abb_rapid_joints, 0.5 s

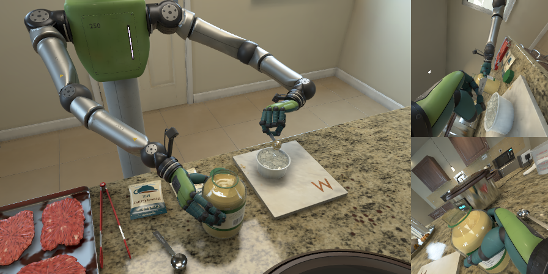R joints 67 -11 -73 30 -9 -9 146, 788 199 98, 34 88 -32, 94 -34 6, 96, tips 16 -15 122, 20 110 122, 2 104 126, -13 104 122, -28 94 107. L joints 36 61 -29 66 143 -67 -116, 605 420 112, 62 -41 -67, -4 83 -56, 0, tips 19 -38 107, 19 -51 107, 7 -45 63, -10 -43 56, -22 -42 51. Camera 1279 10 693, -76 23 -61, 29 96 0
T_ROB_R: MoveAbsJ [66.7,-11.3,-73.0,29.7,-8.5,-9.4,146.1], vmax, fine, tool0;
T_ROB_R: g_MoveTo 96.0;
T_ROB_R: Set_thumb [16.4,-14.8,122.0];
T_ROB_R: Set_index [19.8,110.4,122.0];
T_ROB_R: Set_middle [1.9,103.7,125.5];
T_ROB_R: Set_ring [-12.9,104.0,121.8];
T_ROB_R: Set_little [-28.2,94.5,106.9];
T_ROB_L: MoveAbsJ [35.7,61.3,-29.0,66.0,142.7,-66.6,-115.8], vmax, fine, tool0;
T_ROB_L: g_MoveTo 0.0;
T_ROB_L: Set_thumb [18.5,-38.5,106.9];
T_ROB_L: Set_index [19.3,-50.9,107.2];
T_ROB_L: Set_middle [6.8,-45.1,62.8];
T_ROB_L: Set_ring [-9.8,-43.2,56.2];
T_ROB_L: Set_little [-22.0,-41.8,51.0];

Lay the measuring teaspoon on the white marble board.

T_ROB_R: MoveAbsJ [66.9,-11.2,-73.5,30.1,-8.0,-9.8,146.0], vmax, fine, tool0;
T_ROB_R: g_MoveTo 91.8;
T_ROB_R: Set_thumb [15.5,22.6,125.4];
T_ROB_R: Set_index [20.3,82.0,128.7];
T_ROB_R: Set_middle [4.2,77.4,124.2];
T_ROB_R: Set_ring [-12.3,99.5,122.7];
T_ROB_R: Set_little [-28.0,91.2,108.0];
T_ROB_L: MoveAbsJ [44.1,64.9,-34.9,68.8,125.1,-65.3,-112.8], vmax, fine, tool0;
T_ROB_L: Set_thumb [18.8,-47.4,101.9];
T_ROB_L: Set_index [21.5,-42.3,100.7];
T_ROB_L: Set_middle [6.7,-45.1,63.0];
T_ROB_L: Set_ring [-10.1,-43.6,55.5];
T_ROB_L: Set_little [-21.7,-41.8,51.2];
